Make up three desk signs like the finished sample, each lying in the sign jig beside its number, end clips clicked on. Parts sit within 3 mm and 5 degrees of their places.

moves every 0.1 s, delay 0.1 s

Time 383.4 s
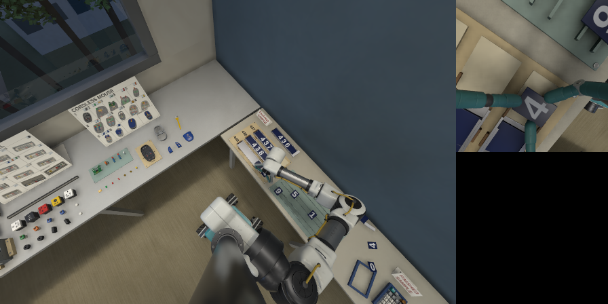C569 R559790324499600494424495435034t500479665i522511667m478511667e615689261

R500501501503500496500
R499501500505500493500
R499500500505500493500t500498501i497500499m503500499
R499500500t500494502i500502500m499502500
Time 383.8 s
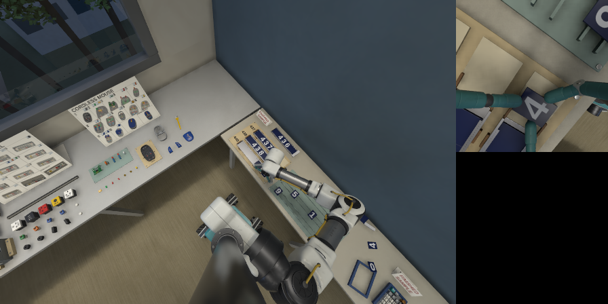C569 R559791324503600497424500435034t500479665i523511667m478511667e615690261

Rt500492502i503503500m497504501
Ri503503500m497504501
Rm497503500
Rm497502501
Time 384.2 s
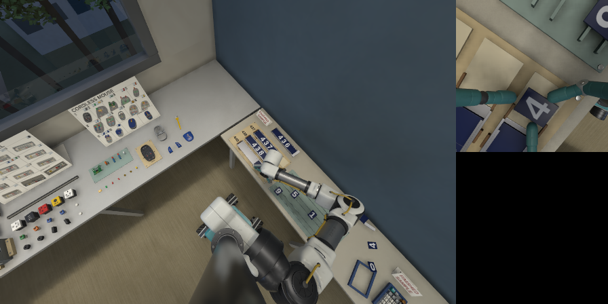C569 R559791324505600499424503435045t500471667i525514668m476514667e615690261

R499497500
R499496500501500500500
R500495500505500502500
R501495500511500505500m500499500
R501496499515499507500m501499500
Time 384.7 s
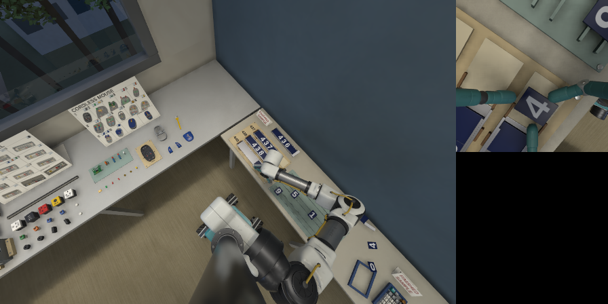C569 R560790324505600500424504435047t500471668i526515668m473516668e616690260

R501497499516499507500
R495499504512499505500
R489499512507500503500
R485499517
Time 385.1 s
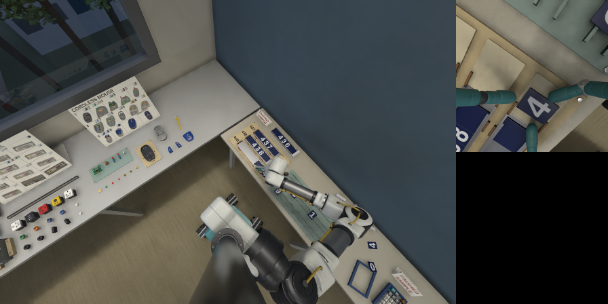C569 R559790326498599516424509435046t500471668i526515668m474515668e621692250

R485499517
R489500512
hold
hold
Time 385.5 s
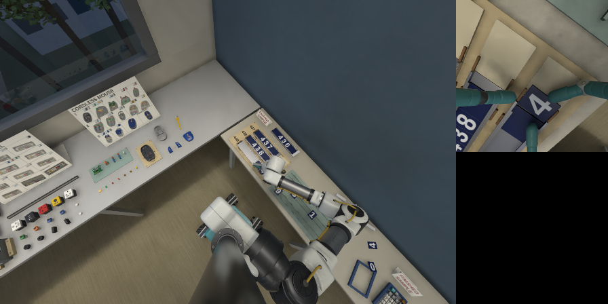C569 R555789331496598518424509435046t500471668i526515668m474515668e618693254

hold
hold
R496499507
R492499514
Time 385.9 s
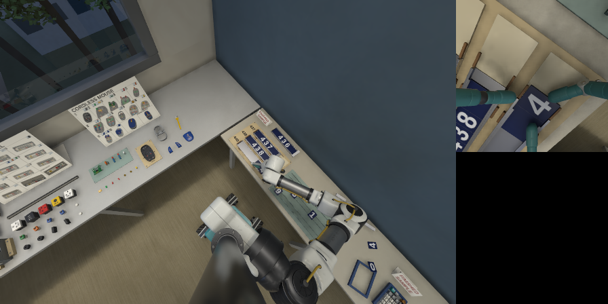C569 R555790331496598518424509435046t500471668i526515668m474515668e618694254

R487499520
R485499520
R488499515
hold
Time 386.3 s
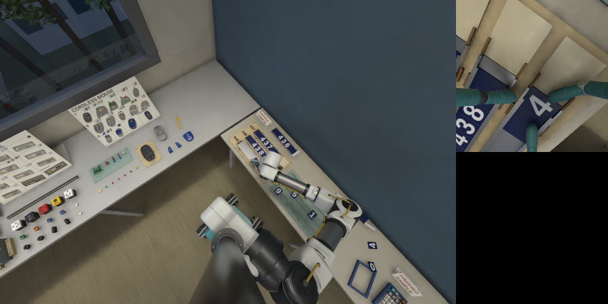C569 R551790337496598518424509435046t500471668i526515668m474515668e615694259

hold
hold
hold
R500496499
R500494498
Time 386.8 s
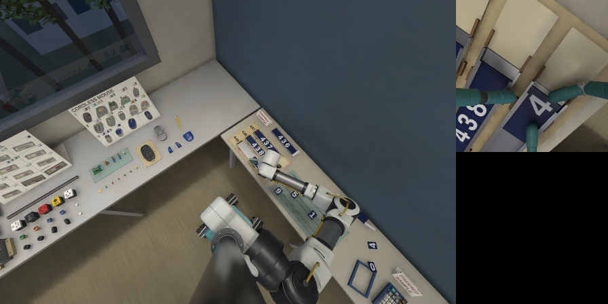C569 R551790338496598518424509435046t500471668i526515668m474515668e613694260

R500489498
R502487497
R512485490500501500500
R526485479499502500500
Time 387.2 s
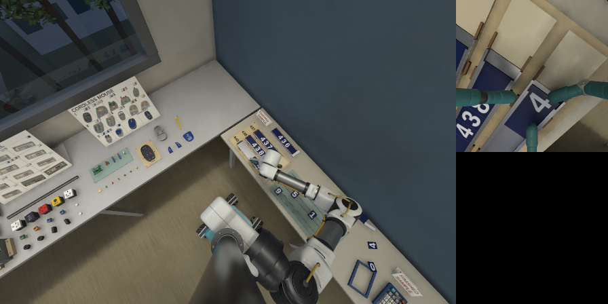C569 R551787337496598519424509435046t500471668i526515668m474515668e615693260

R543485466499504500500
R555486457499505501500
R562488451498507501500e537478437
R565490449498508501500e534476433
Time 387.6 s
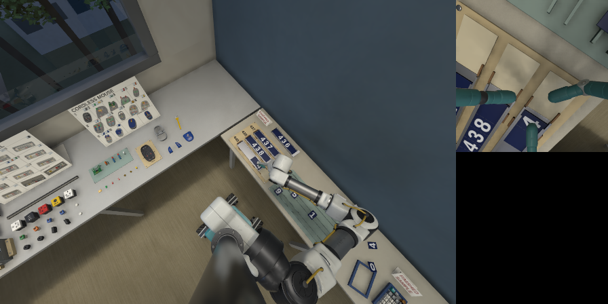C569 R565782327497598518421509439046t500471668i526515668m474515668e623689249

R565492449497509501500
R565493448497509501500
R565494448496510501500
R565494449497510501500
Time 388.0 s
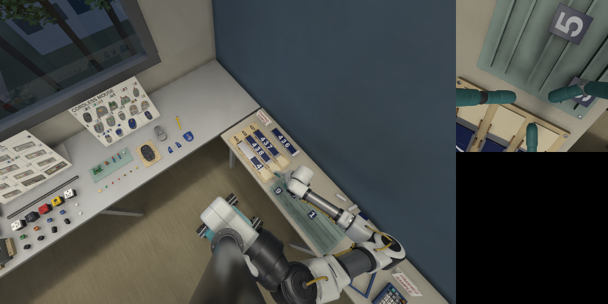C569 R589780309497599516415506448046t500471668i526515668m474515668e634680222

R565496449496511501500
R565497449497511500500
R565498449496511500500
R565498448496512500500e498479444
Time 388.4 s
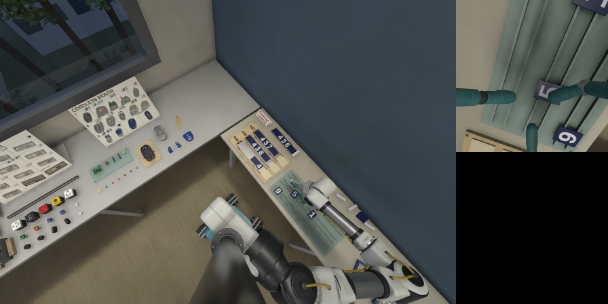C569 R607779294497599513410503457046t500471668i526515668m474515668e636675206

R566498448496512500500e496479449
R566499448497512500500
R566501448497512500500
R565501449497512500500
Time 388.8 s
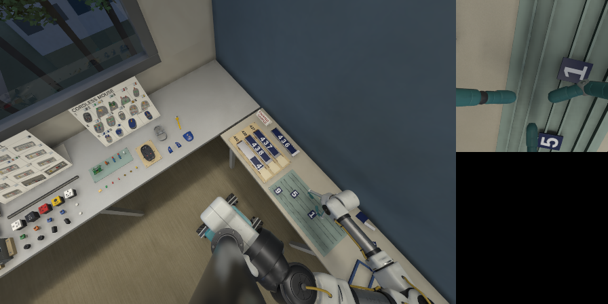C569 R629779278498600509405501469046t500471668i526515668m474515668e635669189

R565502449497512500500
R565503449497512500500
R565504448497511500500
R565504448497511500500e495494485
